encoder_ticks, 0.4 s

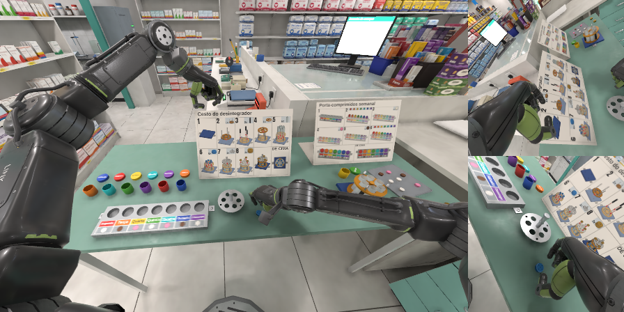R joints 77 36 -97 117 47 -54 48, 425 -21 23, 0 0 -100, 71 71 0, 21, tips 17 22 106, 17 72 108, 6 43 74, -10 40 66, -21 39 59. L joints 105 37 -79 63 106 -78 -22, 603 201 321, 0 -1 -100, -64 77 0, 16, tips 17 -25 107, 17 -69 108, 7 -44 74, -10 -41 66, -21 -39 60. Torso joints 453. Base. Camera 107 17 551, 74 14 -66, 19 -98 0
2920,2458,946,3374,2578,1432,2592,21,17,22,106,17,72,108,6,43,74,-10,40,66,-21,39,59,3242,2471,1147,2760,3253,1156,1803,16,17,-25,107,17,-69,108,7,-44,74,-10,-41,66,-21,-39,60,453,0,0,2048

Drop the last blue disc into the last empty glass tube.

2885,2453,937,3356,2537,1450,2595,20,17,22,106,17,72,108,6,43,74,-10,40,66,-21,39,59,3242,2471,1147,2760,3253,1156,1803,16,16,-25,107,17,-68,108,7,-44,73,-10,-40,66,-21,-39,60,453,0,0,2048
